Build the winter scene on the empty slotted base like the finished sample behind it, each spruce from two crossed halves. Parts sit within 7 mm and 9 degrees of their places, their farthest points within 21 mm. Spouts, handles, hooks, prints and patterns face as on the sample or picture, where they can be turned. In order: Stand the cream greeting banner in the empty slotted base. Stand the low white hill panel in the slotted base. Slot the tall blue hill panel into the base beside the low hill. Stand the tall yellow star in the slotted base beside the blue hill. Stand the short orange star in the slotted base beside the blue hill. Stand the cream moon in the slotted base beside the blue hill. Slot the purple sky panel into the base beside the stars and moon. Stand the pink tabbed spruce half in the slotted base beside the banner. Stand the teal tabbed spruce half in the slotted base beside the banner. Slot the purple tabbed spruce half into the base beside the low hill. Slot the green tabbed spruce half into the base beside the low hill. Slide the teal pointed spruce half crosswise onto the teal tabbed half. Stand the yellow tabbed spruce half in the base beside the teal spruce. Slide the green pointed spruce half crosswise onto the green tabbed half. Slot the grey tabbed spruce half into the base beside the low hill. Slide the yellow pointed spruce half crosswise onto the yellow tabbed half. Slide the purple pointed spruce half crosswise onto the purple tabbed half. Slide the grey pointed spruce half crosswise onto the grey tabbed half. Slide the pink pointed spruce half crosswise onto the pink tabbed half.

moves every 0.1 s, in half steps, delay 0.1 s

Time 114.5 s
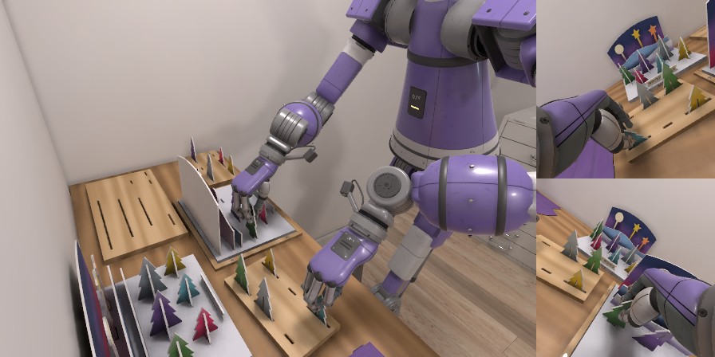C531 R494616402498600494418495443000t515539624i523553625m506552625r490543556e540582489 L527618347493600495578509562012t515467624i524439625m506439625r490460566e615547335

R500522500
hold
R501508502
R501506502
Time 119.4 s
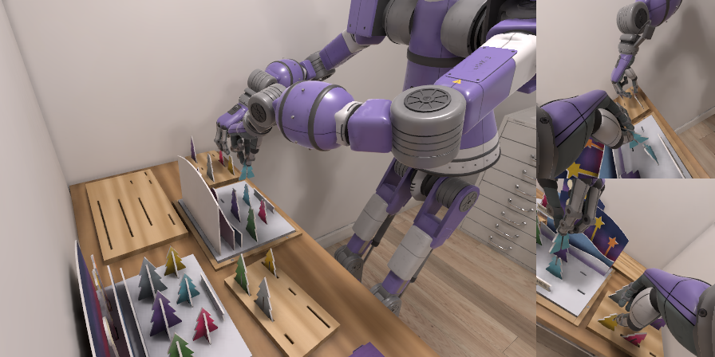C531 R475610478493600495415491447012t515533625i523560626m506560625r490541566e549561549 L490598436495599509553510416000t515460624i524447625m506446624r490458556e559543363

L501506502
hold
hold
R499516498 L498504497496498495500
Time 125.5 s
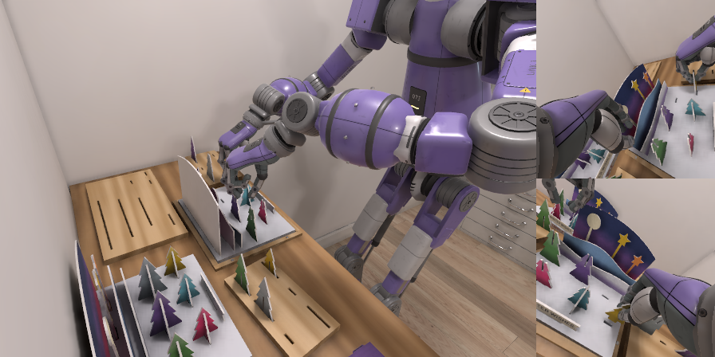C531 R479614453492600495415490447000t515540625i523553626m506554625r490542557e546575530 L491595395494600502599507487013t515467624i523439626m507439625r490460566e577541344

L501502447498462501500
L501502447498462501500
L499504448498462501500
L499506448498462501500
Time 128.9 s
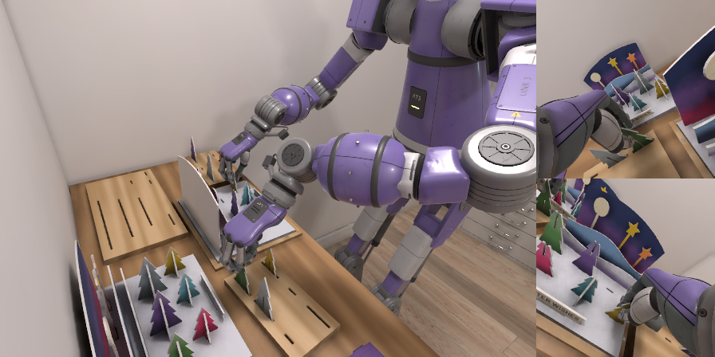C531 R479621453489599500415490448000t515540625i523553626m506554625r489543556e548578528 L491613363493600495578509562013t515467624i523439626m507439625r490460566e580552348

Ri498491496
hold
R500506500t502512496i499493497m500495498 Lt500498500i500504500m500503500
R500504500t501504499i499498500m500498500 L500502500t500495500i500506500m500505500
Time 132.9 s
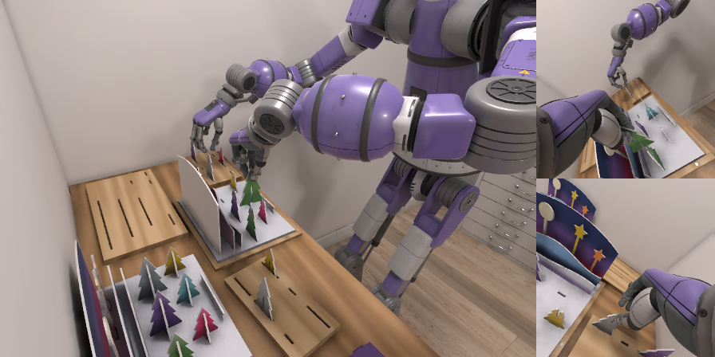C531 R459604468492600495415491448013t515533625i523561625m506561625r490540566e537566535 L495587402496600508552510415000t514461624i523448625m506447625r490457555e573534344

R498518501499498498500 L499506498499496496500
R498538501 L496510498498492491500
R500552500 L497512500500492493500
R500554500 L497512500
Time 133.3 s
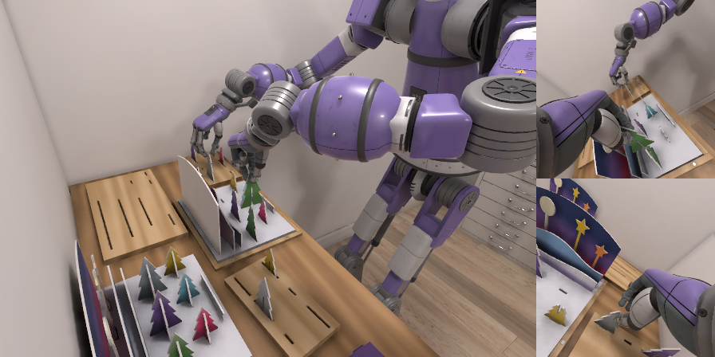C531 R459610469493600495416492447013t515533625i523561625m506561625r490540566e538568534 L494589402499600508556507418000t514461624i523448625m506447625r490457555e572534345

R502546499 L500516500
R502530499 L500522500
R500516500 L500542500
L500564500
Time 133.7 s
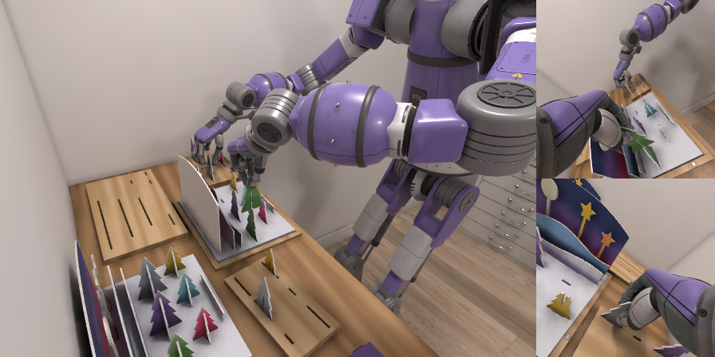C531 R459617468493600495416491447013t515533625i523561625m506561625r490540566e539570533 L494593402499600508556507418000t514461624i523448625m506447624r490457555e572537346

L502574499t501487495m500505498
L502568499499500498500e498526514
L502542499
hold
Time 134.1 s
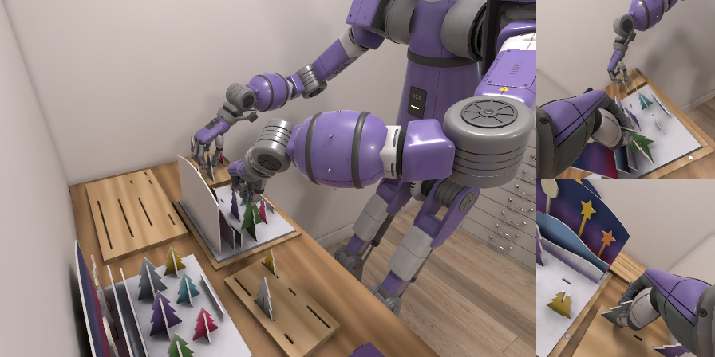C531 R459617468493600495416491447013t515533625i523561625m506561625r490540566e539570533 L494605402500600508556507418000t514460624i523448625m507447625r490457555e571542349

hold
hold
Lt501490497i499505499m499504499
L500500500t500497499i500502500m500501500
Lt500501500i500500499m500499500
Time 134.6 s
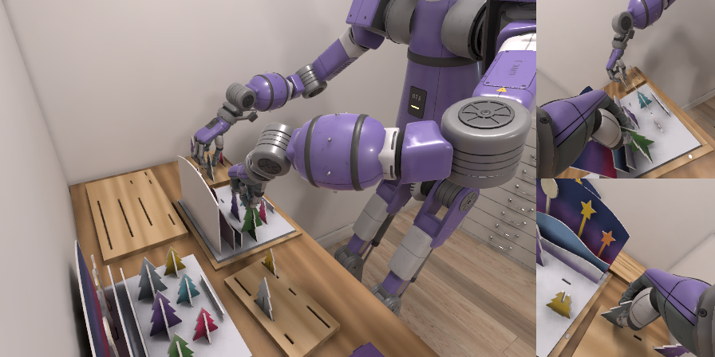C531 R459617469493600495416492447013t515533625i523561625m506561625r490540566e539570533 L494606402500600508556507418000t514461624i524448626m506446625r490457555e571542349

L502496499i500499499
L502474499t500501500i500498500m500498500
L500452497t500502499i500497500m500498499
L504446495t500504500i500496500m500496500
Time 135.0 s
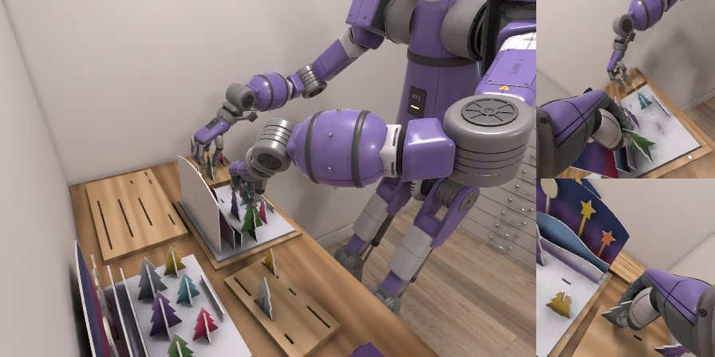C531 R459617468493600495416491447013t515533625i523561625m506561625r490540566e539570533 L494601402500600508556506418003t514463624i524446625m507444625r490457555e572540348

L506456491i500495500m500496500r500501503
L509476486i500495500m500496500r500501505
L508496484t501501500m500498500r500501506
L506512491r500501506
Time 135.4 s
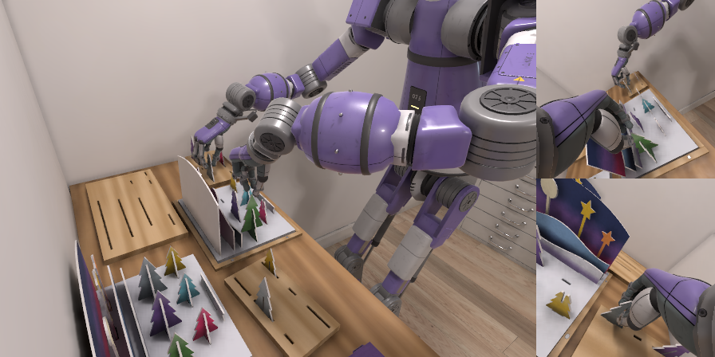C531 R459617469493600495416491447013t515533625i523561625m506561625r490540566e539570533 L496595399500600508556506418011t514466624i524440625m507440625r490458560e574537345

L500522497t501501500r500501505
L498528501r500501504
L501530502
L500530500500504500500
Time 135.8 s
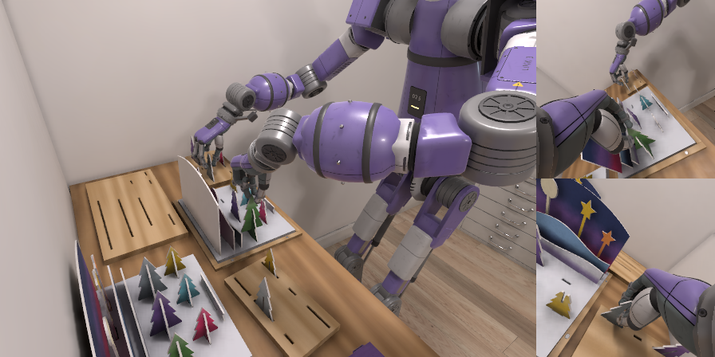C531 R459617469493600495416492447013t515533625i523561625m506561625r490540566e539570533 L496600399500600508556506418012t515467624i524439625m507440625r490460565e574540346

L500532500500508500500i500500501
L500534500500510500500m500499501e493512510
L502528499500508500500
L502516499m500498501
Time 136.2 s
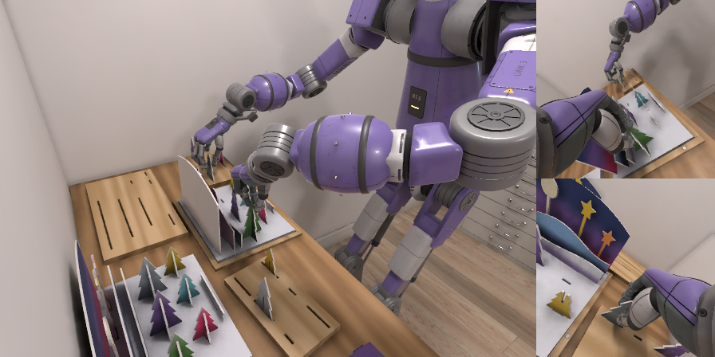C531 R459618468493600495416492447013t515533625i523561625m506561625r490540566e539570533 L496606399500600508552507415012t515467624i524439626m506440625r490460566e573543348

L501508502
hold
Lm500497501
Rt500504499i500498500m500498500 L502504499i499500499
R500502500t500507499i500496500m500495500 L502494499m500497502
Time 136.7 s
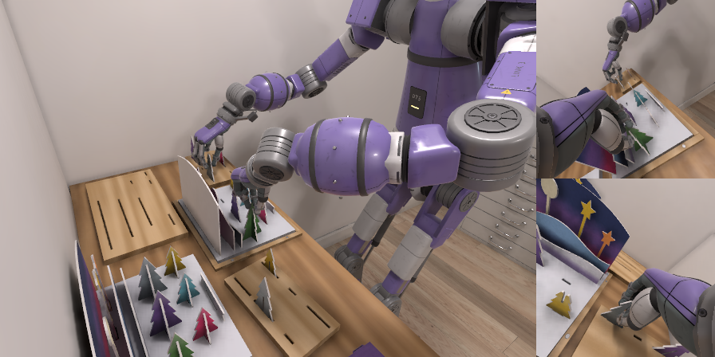C531 R459617469493600495416491447012t515534625i524560625m506561625r490540566e539570533 L496606399500600508551507414012t515467624i524439626m506440625r490460566e573543348

R500504500 L500484500i499501499m500497502
Ri500496500m500495500 L499476498500494500500
R500500500t500503500i500496500m500495500 L500474497500488500500i500501500m501500500
R500492500t499500500i500496500m500495500 L504478492500478500500m500501499
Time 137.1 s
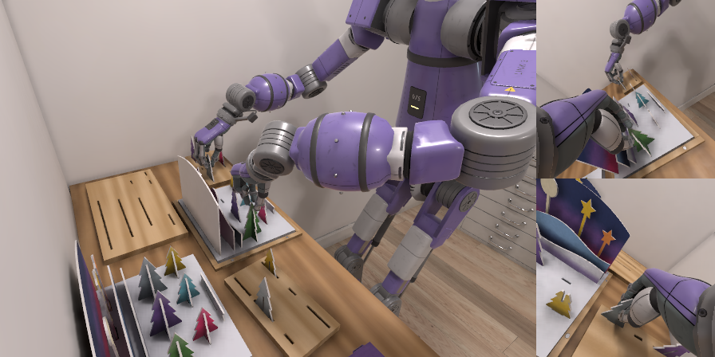C531 R459618469493600495416491447001t515539624i524556625m506555626r490540566e539570533 L496602398500600508555507417013t515467624i523440625m506438626r490460566e574541346

R502480499t500498500i500495500m500501500 L506484488498470501500
R502468496t500504499i500499500m500499499 L507488482498464501500m500501499
R506462488t501511497i499498499m500497498r500500498 L507492480500462500500
R513466471t502516495i499497498m499493497r500500497 L509496478500462500500
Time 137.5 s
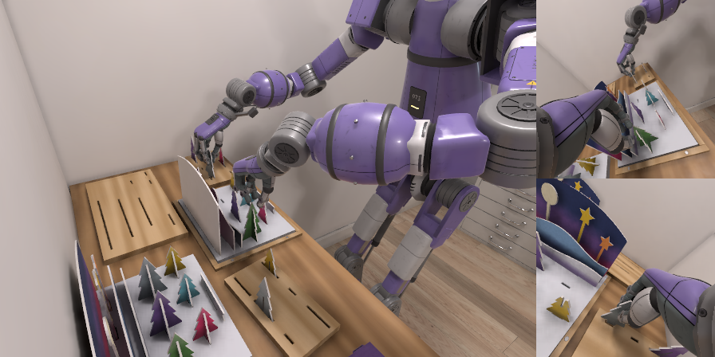C531 R460612468493600495415491447000t515539624i524554626m506555625r490540566e539569533 L497599395498600507573506432012t515467624i523440625m506439625r490460566e579537341

R520470450500500503500i498495497m499492496 L509498478498460501500
R528478427t501513495i498492497r500500497 L507500480498460501500e522492486
R534482415r500500497 L507502480500460500500e520498490
R535492412 L507504480500460500500
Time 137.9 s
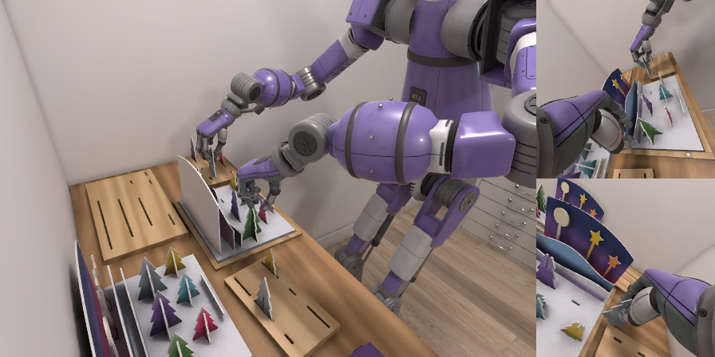C531 R465607454492600495416490447000t516541624i523555625m506554625r490540562e538572526 L499599391495600505589506456012t515467624i523440625m506439625r490460566e584536338

R534502418m500493497r500500497 L509506478500460500500
R529512434 L507506480498460501500
R520516450 L507506480498460501500
R510522473i499493497r500501498 L507506480498460501500
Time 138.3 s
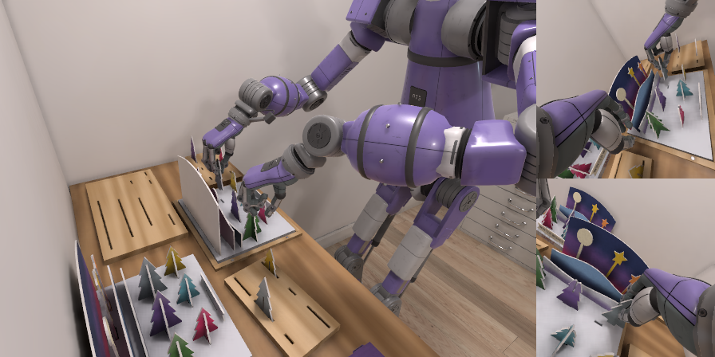C531 R471609440492600495416490447000t515541624i523554625m506554625r490540559e538577516 L501600386494600503598507483012t515467624i523440625m506439625r490460566e588540338

R506522488 L507508480498460501500
R502514499 L507508480498460501500
Rr500501499 L509508481500460500500
R500500500 L507510480500460500500
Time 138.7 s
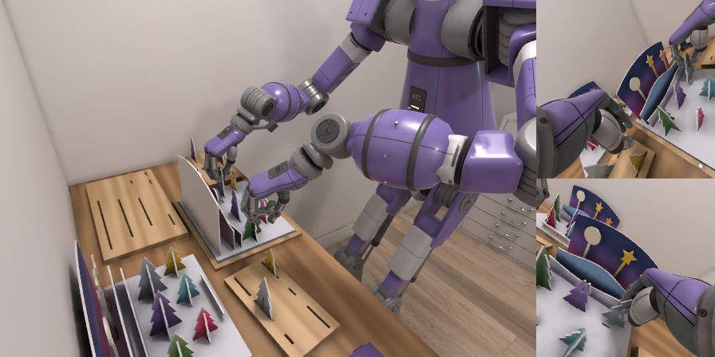C531 R472611438492600495416490447000t515541624i524554625m506554625r490542557e539578515 L502602382493600500599507512012t515467624i523440625m506439625r490460566e590545339

L507512480498460501500e494516509
Rr500501499 L509514481497460500500e490516510
R500500500501500502500 L507512482498460501500e489518513
L505514484498462501500
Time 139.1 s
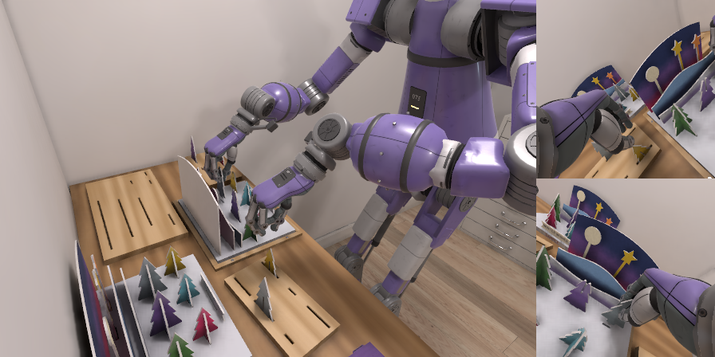C531 R472612438492600495416490447000t515541624i524554625m506554625r490543556e539578515 L504604378493600497591508540012t515467624i523440625m506439625r490460566e589548341

L505514484498464501500
L506516488499470498500
L504516492499476498500
L502516496500486500500
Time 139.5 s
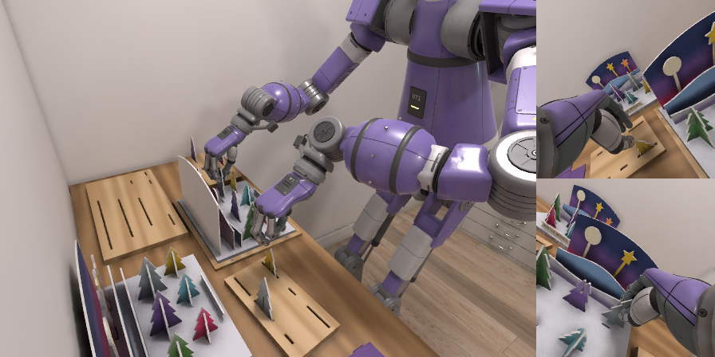C531 R472612438491600495416490447000t515541624i524554625m506554625r490543556e539578515 L505607375493600495580508559012t515467624i523440625m506439625r490460566e587552344

L500514497498492501500
hold
L500504500
hold
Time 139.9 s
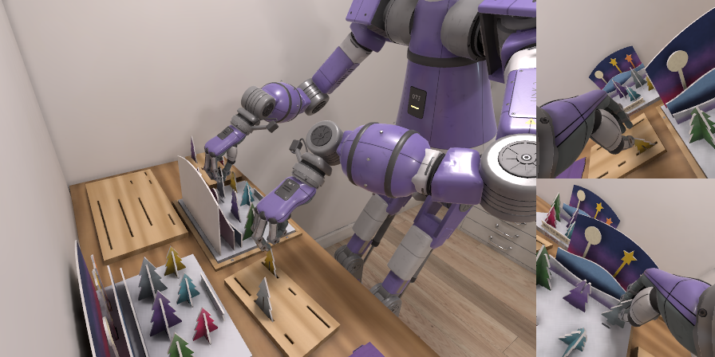C531 R472612438491600495416490447000t515541624i524554625m506554625r490543556e539578515 L505609374493600494578509562012t515467624i523440625m506439625r490460566e587554345

hold
R498506501498498497500 L501514502
R498512501496494495500 L502526503502500499500
R498516501498496494500 L502536503
R501518502 L500536500
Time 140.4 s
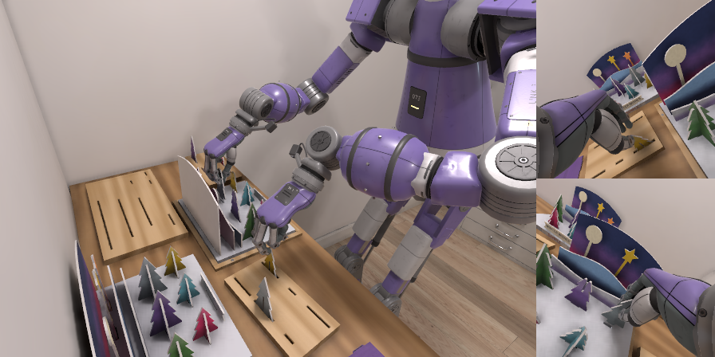C531 R472614438494600494417492445000t515541624i524554625m506554625r490543556e538578515 L505614375494600495578508562012t515467624i523440625m506439625r490460566e587555346

R500518500500500500500 L500532500e498506507
R500520500 L500520500
R500520500 L497510500
R503522500
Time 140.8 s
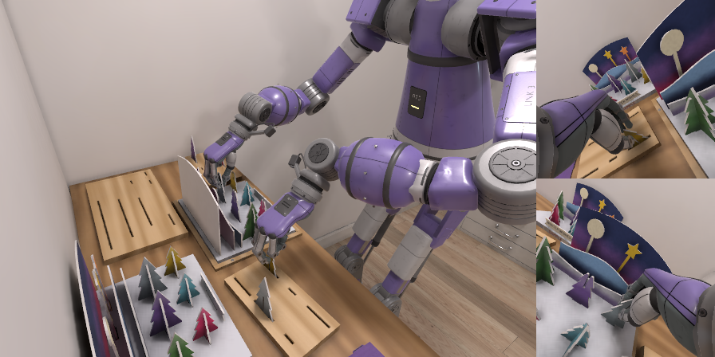C531 R472617438494600494417492445000t515541624i524554625m506554625r490543556e539578515 L505618375494600495578508562012t515467624i523440625m506439625r490460566e587556347

R503516500 L500500500
hold
R501508502
hold
Rt501510496i499495498m499495498 Lt500499500i501501500m500503500
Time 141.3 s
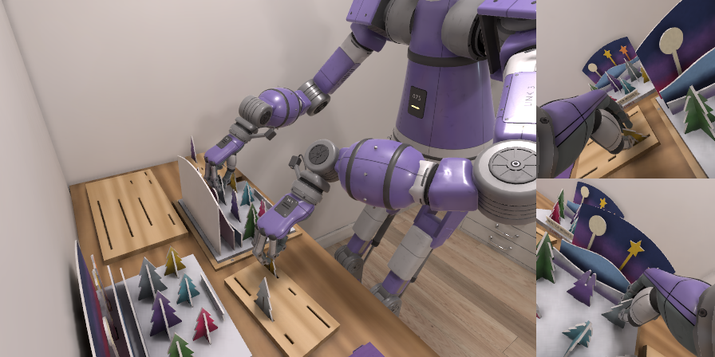C531 R472618438494600493417491445000t515541624i524554625m506554625r490543556e540579515 L505619375494600495578508562012t515467624i523440625m506439625r490460566e587557347

R501506502t500504499i500498499m500498499 L498502501t500497500i501504500m500505500
R501504502t500499500i500501500m500501500
R501502502t500499500i500501500m500501500 L498502501t500497500i500504500m500505500
R500498500t500498500i500502500m500502500 Lt500497500i499504500m500505500
R500488500t500498500i500502500m500502500 L500492500i500504500m500505500
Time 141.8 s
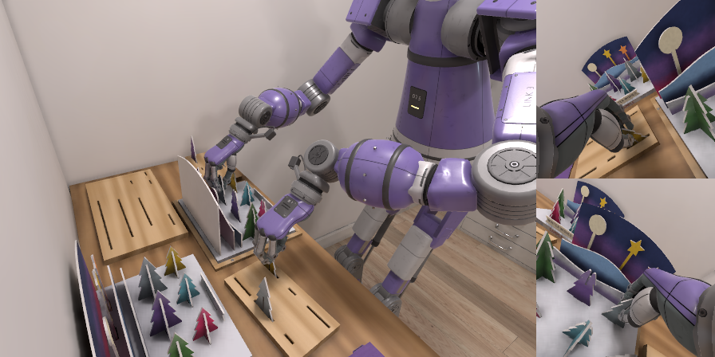C531 R472618438494600494417492445002t515539624i524555625m506555625r490543556e540579515 L505619375494600495578508562004t515464624i524444625m506445625r490460566e587557347

R500476500t500495500i500505500m500506500r500499502e488490507 L502482499t500497500i500505500m500504500
R498460501m500505500r500499505 L500466500500502500500t500499500i500501500m500501499
R496446505501500502500r500499505 L498452501500504500500t501493498i499502499m499503498r500500499
R490440517504500502500t500498500r500499505 L498434507500512500500t501487496i498504498m499505497r500500497
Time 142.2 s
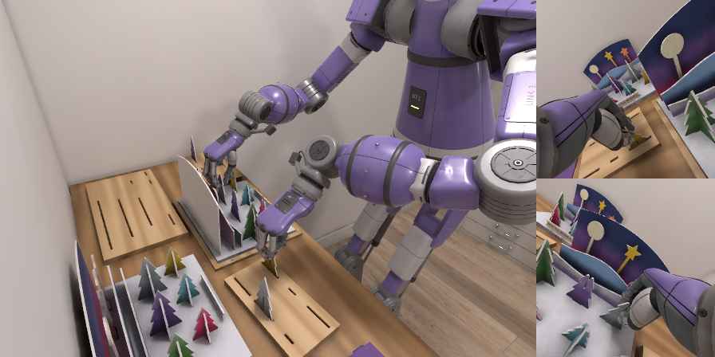C531 R472612438494600494417492445011t515534624i524560625m506560625r490542559e537576516 L505614375493600495579508561001t515463624i524447626m507448626r490460566e587555346

R483442535505500504500r500499505 L495426516500522500500t501487495i498505498m499506497
R470448557508500504500r500499505 L491426532500530500500t501487495i498507497m500507496r500500497e490462483
R460456577509502506500 L486432545500534500500m500507497r500500497e482464489
R453464592510502507500 L482442556500538500500t501488496e478470497
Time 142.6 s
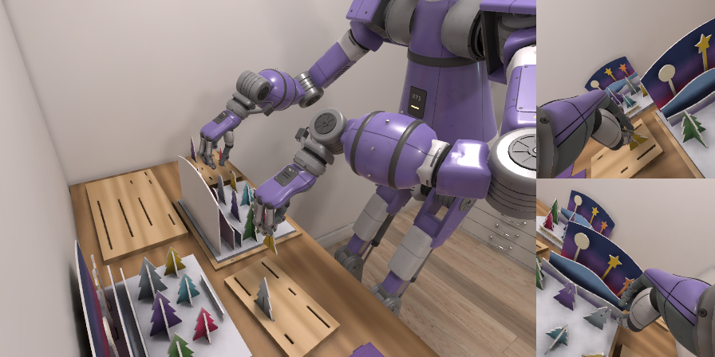C531 R467601447491600498417492445013t515533624i524561625m506561625r490541565e533571523 L504599379492600496588509547000t515461624i523447625m506448625r490460562e585547342

R451474596510502507500 L479454560500538500500r500500497
R448482601512502506500 L479462563500538500500
R449492600512500506500 L479470565502538499500i499506498r500499497
R448498601513500508500 L477476567502538499500
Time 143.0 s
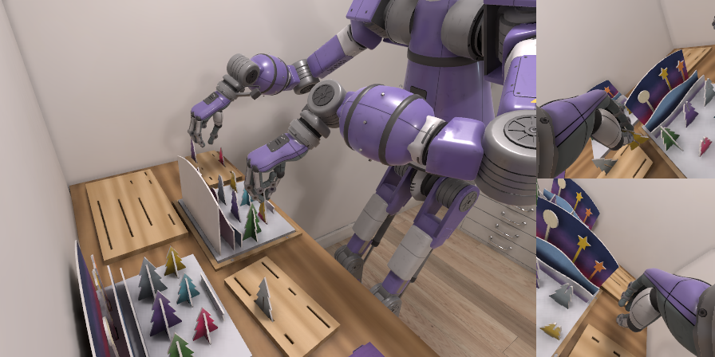C531 R456596468486599506417492446013t515533624i524561625m506561625r490541566e533563534 L500590392492600498597509522000t515461624i523448625m507448625r490460559e580544344

R449504600512502509500 L477480564500538500500
R451510596510502507500 L479486565501538502500r500499499e467486517
R455514588509502506500 L478488568501540502500
R464520569509502506500 L477492567501538502500
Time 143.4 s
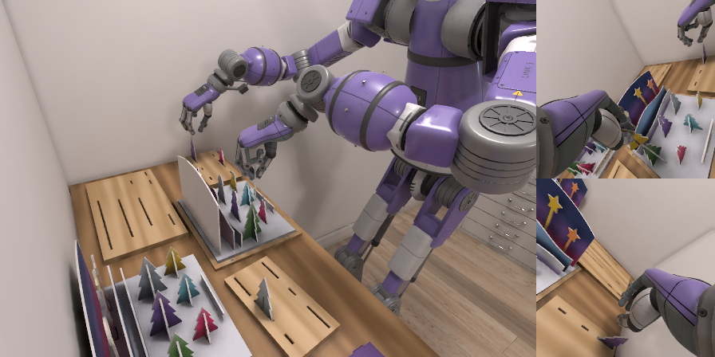C531 R446597489481597514417492445013t515533624i524561625m506561625r490541566e534557541 L495586406491600501599509494000t515461624i523447625m507448625r490458557e572541348

R474524552506502505500 L477494567500538500500r500499499
R486524528505500504500 L479498565500538500500
R494522512 L477500567501538502500
R500516503 L477504567501538502500
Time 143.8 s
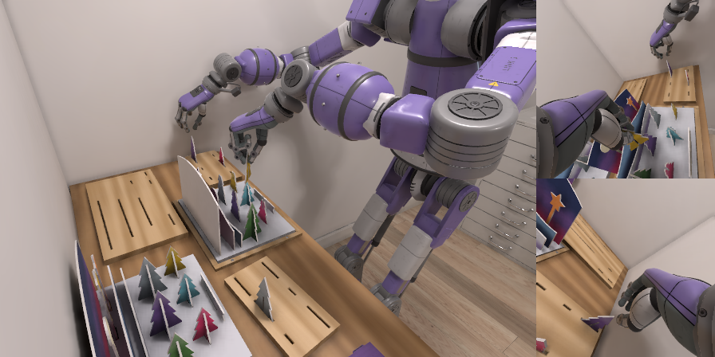C531 R441601498478596518417492445013t515533624i524561625m506561625r490541566e534557542 L490585421492600503594509466000t515461624i523448625m507448625r490457556e565540354

L479506565500538500500
L477508567500538500500e461488541
L477512567501538502500e462490546
L479516565501538502500
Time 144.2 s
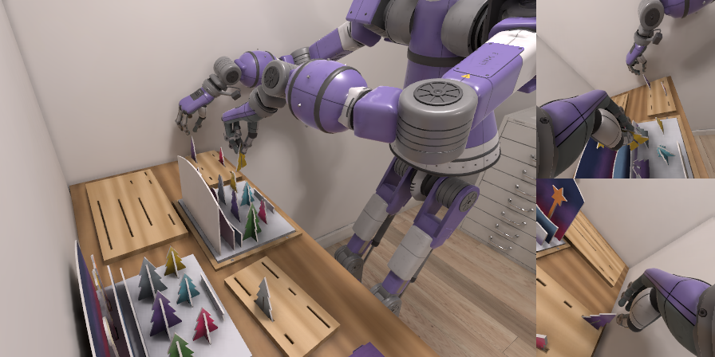C531 R441602498478596519417492445013t515533624i524561625m506561625r490541566e534557542 L485587435493600505581509442000t515461624i523448625m507448625r490457556e556538363

L479520563500538500500
L481526559500534500500
L482528550501530502500
L487532539501526502500
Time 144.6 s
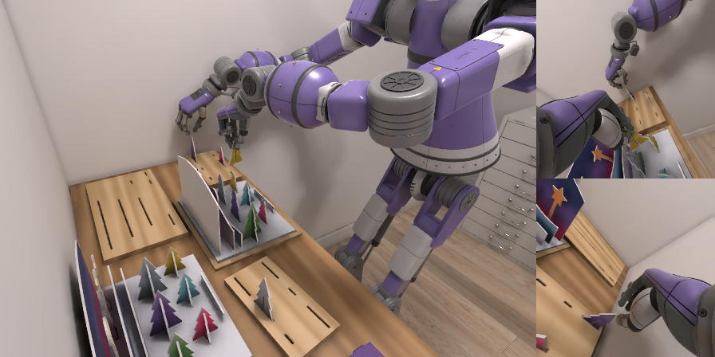C531 R441602498478596519417492445013t515533624i524561625m506561625r490541566e534557542 L481591448495600507563509423000t515461624i523448625m507448625r490457556e550540375

L490534527501520502500
L496532515500512500500
L498522504500506500500
L500512500
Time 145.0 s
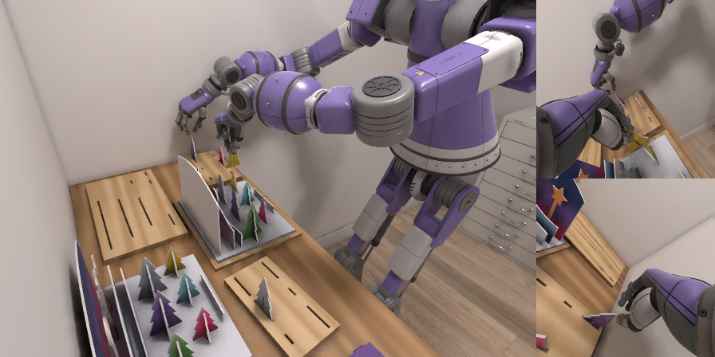C531 R441602498478596519417492445013t515533624i524561625m506561625r490541566e534557542 L479598453495600508553509416000t515461624i523448625m507448625r490457556e549544381

hold
hold
hold
R500514500 L496506501498508497500
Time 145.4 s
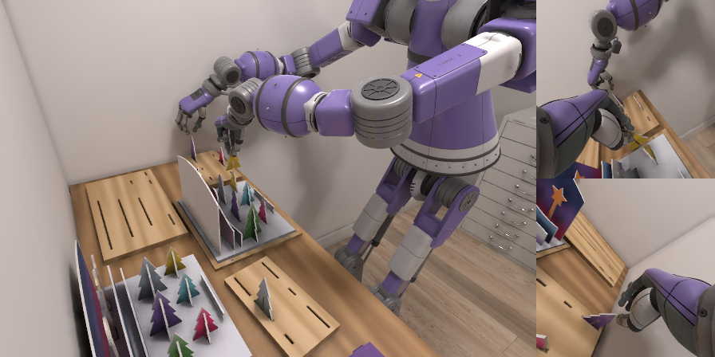C531 R441602498478596519417492445013t515533624i524561625m506561625r490541566e535557542 L479599453495600508553510415000t515461624i523448625m507448625r490457556e549544381

R500530500 L494510502498514494500
R500544500 L496512505499512496500
R499544498 L498512501t500487495i499505498
R500536497 L500514500
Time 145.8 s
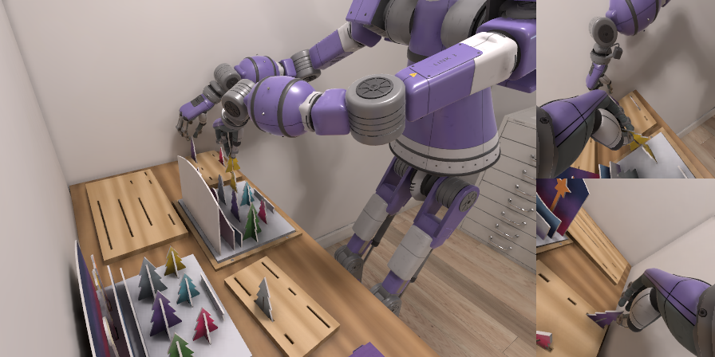C531 R441610498478596518417492446013t515533624i524561625m506561625r490541566e535560540 L479601453499600508546507412000t515461624i523447625m507448625r490457556e548545385

R500524500 L502520499
R500512500 L500532500
L500544500
R500502500 L502548499
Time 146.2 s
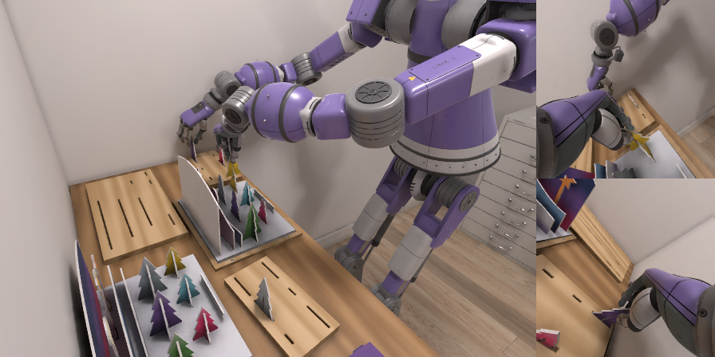C531 R441613498478596519417491445013t515533624i524561625m506561625r490541566e536561539 L478605453498600508547508412000t515461624i523447625m507448625r490457556e549546387

L502540499
L500526500
hold
L500504500
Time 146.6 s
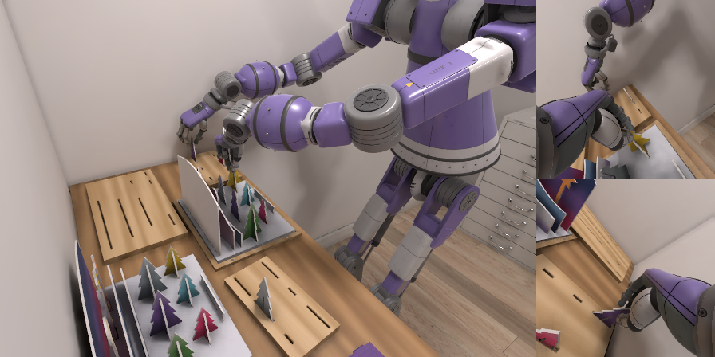C531 R441613498478596519417492445013t515533624i524561625m506561625r490541566e536561539 L479612453498600508547508412000t515461624i523447625m507448625r490457556e550550390

hold
Lt500490497i499504498m499506497
Lt500496499i500502499m500502499
L500500500t500501500i500499500m500499500
Lt500501500i500499500
L500496500t500502500i500498500m500498500
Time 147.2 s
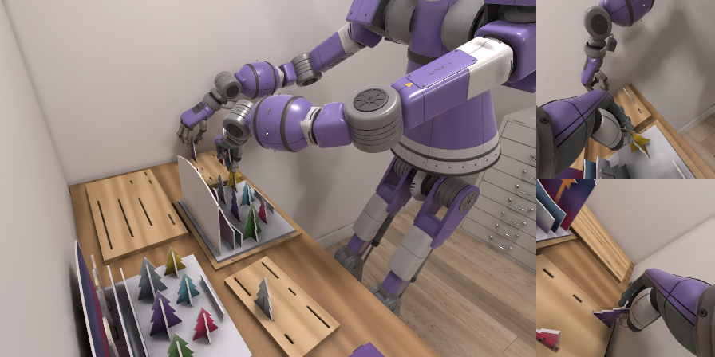C531 R441613498478596519417492445013t515533624i524561625m506561625r490541566e536561539 L479612453498600508547508412001t515463624i524446625m507447626r490457556e550550390

L502478499t500502500i500498500m500498500e495484486
L500458497t500505500i500494500m500494500r500500501e493474478
L502452493t500504500m500493500r500502505
L506460491t500502500r500503506
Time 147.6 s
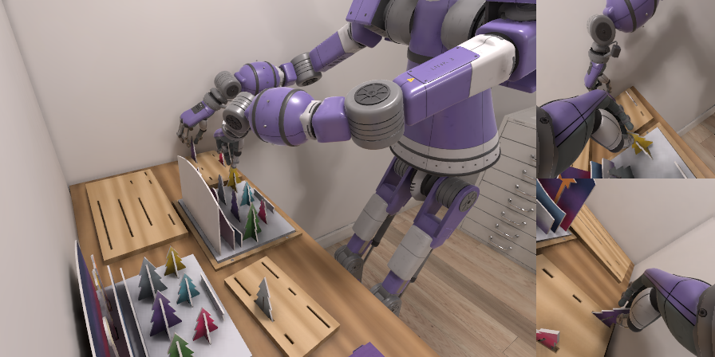C531 R441613498478596519417491445013t515533624i524561625m506561625r490541566e536561539 L479605453498600508547508412010t515467624i524441625m507442625r490458557e549546386

L507476485r500502507
L505494484r500501505
L504512489r500500504
L502522499
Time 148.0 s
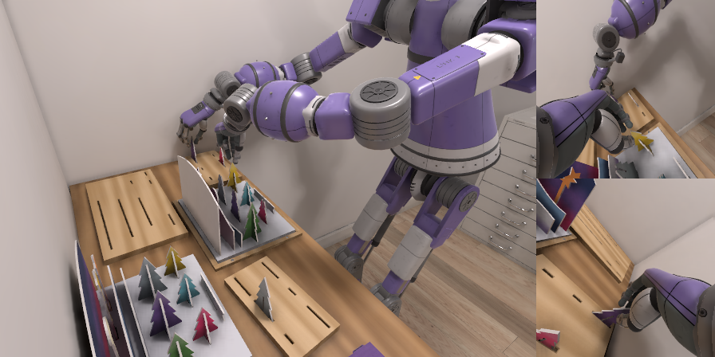C531 R441613498478596519417492445013t515533624i524561625m506561625r490541566e536561539 L480603450498600508547507412013t515467624i524440625m507439626r490460565e550546382

L500526503
L498528501500502500500
L499530498500508500500
L499530496500516500500m499500500
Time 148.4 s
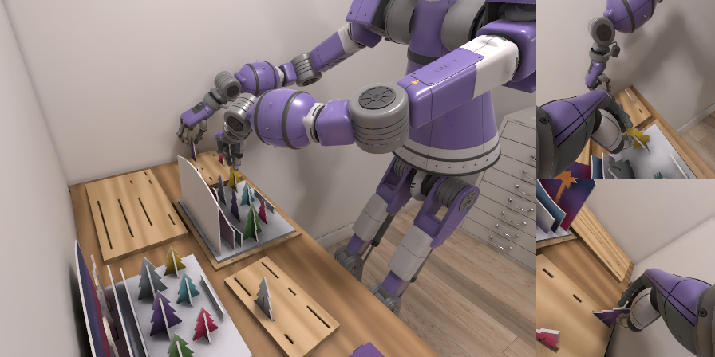C531 R441613498478596519417491445013t515533624i524561625m506561625r490541566e536561539 L480608450499600508545508411012t515467624i524440625m507440625r490460566e550548385

L500532497500518500500
L502532496499518498500
L502520499499512498500m500498501
L502510499m501497501
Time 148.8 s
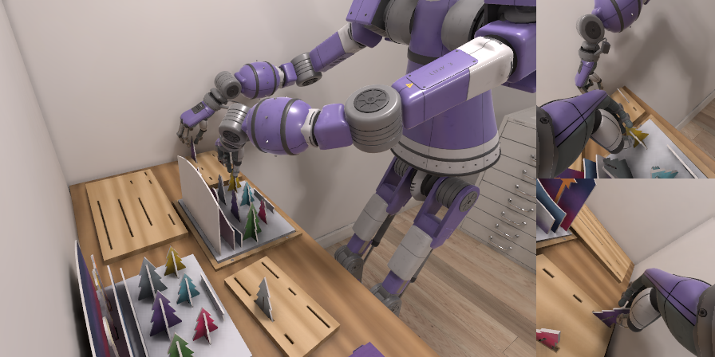C531 R441613498478596519417492445013t515533624i524561625m506561625r490541566e536562539 L480613450500600508534508406012t515467624i524439625m506441625r490460566e550550391

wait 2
Li499501500
Rt500502500i500499500m500498500 Lm501497501
R500502500t500504500i500496500m500495500 L502494499m501496502
R500504500t500504500m500495500 L500484497500498500500e496484481
